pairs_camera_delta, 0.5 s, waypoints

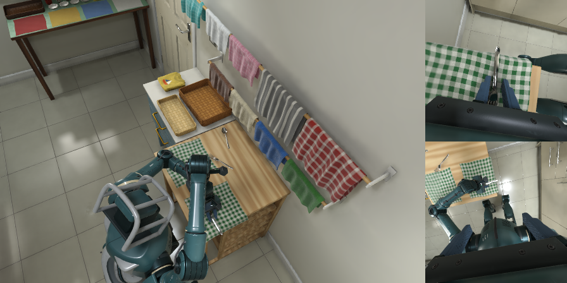R -48 194 1078, -3 59 81, 48 72 -50, 110. L 0 401 1530, 16 84 52, -89 35 -28, 25. Base. Camera 1510, 3 -59 -81

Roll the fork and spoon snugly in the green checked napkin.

R: position x=+0 y=+0 z=-1 | L: position x=-16 y=-23 z=-13 rotation rx=+0.0 ry=+0.2 rz=-0.2 grip=+9 | base forward=+0 left=+0 turn_left=+0.0
